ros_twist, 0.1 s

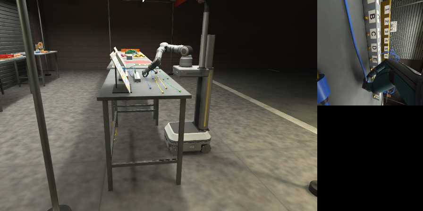R 486 -13 840, 0 -64 -77, 100 1 0, 2, tips 12 29 105, 15 49 106, 5 37 59. Base. Camera 682 2098 1203, -15 -94 -31, -99 15 2

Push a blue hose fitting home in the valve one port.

twist: {linear: {x: 0.001, y: 0.000, z: 0.038}, angular: {x: 0.00, y: 0.00, z: 0.00}}
gripper: {position: 0.000}
thumb: {thumb_x: -0.002, thumb_y: -0.020, thumb_z: 0.009}
index: {index_x: -0.007, index_y: 0.022, index_z: 0.009}
middle: {middle_x: 0.000, middle_y: 0.000, middle_z: 0.000}
cmd_vel: {linear: {x: 0.000, y: 0.000}, angular: {z: 0.00}}
